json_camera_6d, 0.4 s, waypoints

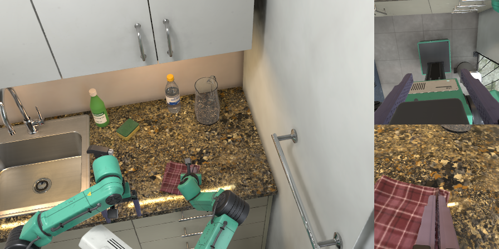R 27 191 1817, 9 -19 98, 100 -1 -9, 3. L -189 269 1278, 7 65 75, 98 -19 8, 80. Camera 2433, -7 -65 -76
{"right": {"position": [0.027, 0.191, 1.817], "rotation": [-0.025, -0.981, -0.191, 0.996, -0.007, -0.094], "gripper": 0.003}, "left": {"position": [-0.189, 0.269, 1.278], "rotation": [-0.195, -0.733, 0.652, 0.978, -0.193, 0.075], "gripper": 0.080}}

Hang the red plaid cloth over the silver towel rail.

{"right": {"position": [0.022, 0.159, 1.765], "rotation": [-0.014, -0.982, -0.187, 0.996, 0.003, -0.094], "gripper": 0.000}, "left": {"position": [-0.189, 0.268, 1.278], "rotation": [-0.195, -0.734, 0.651, 0.978, -0.193, 0.074], "gripper": 0.080}}
